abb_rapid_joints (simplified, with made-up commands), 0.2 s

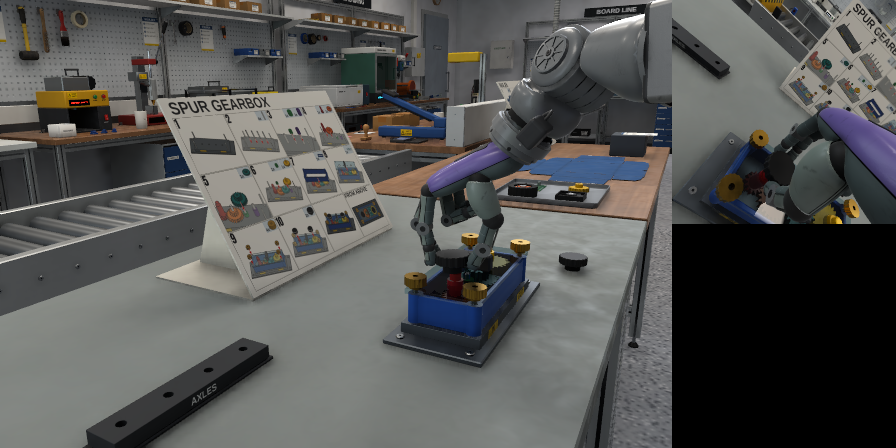R joints 14 84 31 24 -55 -43, 641 -74 940, 0 0 -100, 94 34 0, 32, tips 15 25 121, 24 71 123, 7 72 122, -8 28 64, -17 31 57. Torso joints 692. Base. Camera 247 399 1137, 77 -59 -25, -62 -79 -2
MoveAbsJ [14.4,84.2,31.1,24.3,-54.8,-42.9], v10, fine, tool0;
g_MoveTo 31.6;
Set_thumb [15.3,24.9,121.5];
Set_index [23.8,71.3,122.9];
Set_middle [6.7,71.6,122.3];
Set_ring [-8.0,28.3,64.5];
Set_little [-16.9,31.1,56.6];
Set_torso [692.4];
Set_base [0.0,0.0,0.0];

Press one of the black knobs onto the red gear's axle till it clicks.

MoveAbsJ [14.4,83.1,31.4,24.6,-54.0,-43.5], v30, fine, tool0;
g_MoveTo 16.6;
Set_thumb [18.3,54.9,109.5];
Set_index [21.8,55.3,118.9];
Set_middle [6.1,56.0,116.8];
Set_ring [-8.2,28.4,62.7];
Set_little [-16.1,30.7,58.2];
Set_torso [691.5];
Set_base [-0.1,0.0,0.0];
